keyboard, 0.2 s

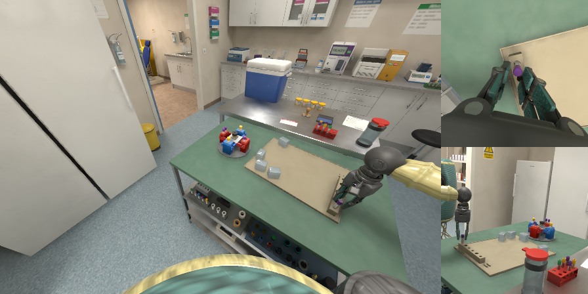R 507 555 324, 1 100 0, -30 1 95, 27. Base. Head -12 40. Camera 645, 0 64 77, 100 0 0

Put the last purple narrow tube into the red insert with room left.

> a1 r2 x17
